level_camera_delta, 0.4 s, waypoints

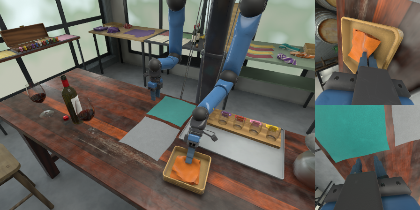R -21 637 966, 0 100 0, -59 0 -80, 38. L 139 695 513, -26 74 -62, 29 67 68, 8. Base. Camera 724, -1 59 81, 100 1 0

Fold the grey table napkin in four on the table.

R500500500499500500500 L497495495502500500517 B500500500
